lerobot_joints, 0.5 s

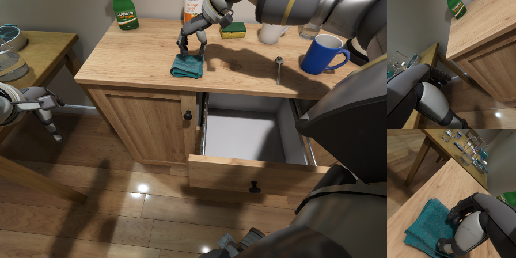R joints 97 73 -63 95 98 -57 -26, 695 -359 858, 0 0 -100, 75 66 0, 35, tips 13 16 104, 18 63 105, 3 63 105, -11 63 102, -23 64 92. L joints 86 29 -51 118 35 -92 44, 677 40 870, 4 -1 -100, -95 30 -4, 81, tips 13 10 103, 18 -89 104, 3 -89 105, -11 -90 102, -24 -88 86. Torso joints 113. Camera 306 -45 1184, 43 -35 -83, -63 -77 0
{"right_j1.pos": 96.7, "right_j2.pos": 73.3, "right_j3.pos": -62.8, "right_j4.pos": 94.5, "right_j5.pos": 97.7, "right_j6.pos": -56.8, "right_j7.pos": -26.4, "right_grip.pos": 43, "right_thumb_x.pos": 12.5, "right_thumb_y.pos": 15.7, "right_thumb_z.pos": 104.0, "right_index_x.pos": 17.6, "right_index_y.pos": 62.9, "right_index_z.pos": 105.1, "right_middle_x.pos": 3.3, "right_middle_y.pos": 62.9, "right_middle_z.pos": 105.1, "right_ring_x.pos": -10.6, "right_ring_y.pos": 63.1, "right_ring_z.pos": 102.4, "right_little_x.pos": -23.1, "right_little_y.pos": 64.5, "right_little_z.pos": 91.6, "left_j1.pos": 85.9, "left_j2.pos": 28.6, "left_j3.pos": -50.8, "left_j4.pos": 117.8, "left_j5.pos": 34.5, "left_j6.pos": -92.3, "left_j7.pos": 44.3, "left_grip.pos": 100, "left_thumb_x.pos": 12.6, "left_thumb_y.pos": 10.3, "left_thumb_z.pos": 103.3, "left_index_x.pos": 17.7, "left_index_y.pos": -89.0, "left_index_z.pos": 104.3, "left_middle_x.pos": 3.4, "left_middle_y.pos": -89.5, "left_middle_z.pos": 105.3, "left_ring_x.pos": -10.6, "left_ring_y.pos": -90.1, "left_ring_z.pos": 102.1, "left_little_x.pos": -23.6, "left_little_y.pos": -87.9, "left_little_z.pos": 85.7, "t1.pos": 112.7}

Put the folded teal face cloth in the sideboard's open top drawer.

{"right_j1.pos": 104.2, "right_j2.pos": 65.4, "right_j3.pos": -65.5, "right_j4.pos": 89.9, "right_j5.pos": 91.2, "right_j6.pos": -67.6, "right_j7.pos": -20.4, "right_grip.pos": 49, "right_thumb_x.pos": 12.5, "right_thumb_y.pos": 13.0, "right_thumb_z.pos": 104.0, "right_index_x.pos": 17.6, "right_index_y.pos": 65.7, "right_index_z.pos": 105.1, "right_middle_x.pos": 3.3, "right_middle_y.pos": 65.5, "right_middle_z.pos": 105.1, "right_ring_x.pos": -10.6, "right_ring_y.pos": 66.1, "right_ring_z.pos": 102.4, "right_little_x.pos": -23.1, "right_little_y.pos": 67.9, "right_little_z.pos": 91.6, "left_j1.pos": 85.5, "left_j2.pos": 28.6, "left_j3.pos": -51.0, "left_j4.pos": 117.6, "left_j5.pos": 34.4, "left_j6.pos": -92.0, "left_j7.pos": 44.3, "left_grip.pos": 100, "left_thumb_x.pos": 12.6, "left_thumb_y.pos": 10.3, "left_thumb_z.pos": 103.3, "left_index_x.pos": 17.7, "left_index_y.pos": -89.0, "left_index_z.pos": 104.3, "left_middle_x.pos": 3.4, "left_middle_y.pos": -89.5, "left_middle_z.pos": 105.3, "left_ring_x.pos": -10.6, "left_ring_y.pos": -90.1, "left_ring_z.pos": 102.1, "left_little_x.pos": -23.6, "left_little_y.pos": -87.9, "left_little_z.pos": 85.7, "t1.pos": 114.2}
